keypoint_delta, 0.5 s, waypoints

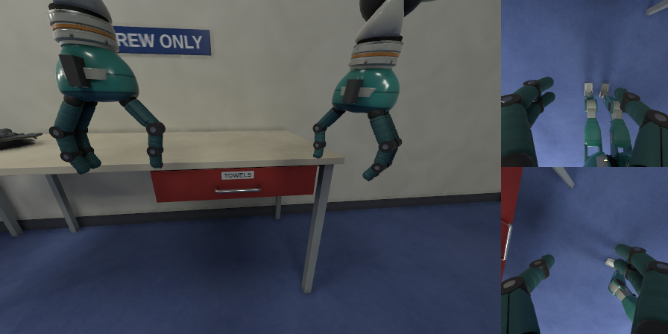R 174 95 300, -3 99 11, 60 10 -80, 84, tips 0 -51 146, 12 50 147, -12 50 147. L -203 80 252, 0 100 1, 100 0 10, 84, tips 0 51 145, 12 -50 147, -12 -50 147. Base. Head -6 20. Camera 984, 0 34 94, 100 0 0

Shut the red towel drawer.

R502499500497500501503500494t500500500i500500500m500500500 L500500500504500501495500500t500500500i500500500m500500500 B500500500 E500500
